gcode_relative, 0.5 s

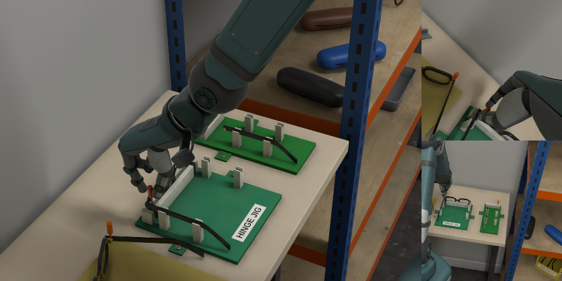R 545 209 77, 0 0 -100, 93 37 0, 4, tips 17 33 124, 16 60 126, 7 45 70. Camera -121 633 775, 61 -50 -62, -65 -76 -3

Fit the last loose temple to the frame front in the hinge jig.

G91 G1 X0.7 Y-1.0 Z7.3 A0.6 B0.4 C-1.0 S11.1
M100 (thumb) -2.3 -4.8 -0.3
M100 (index) 0.0 5.2 -1.2
M100 (middle) -1.0 0.0 4.3
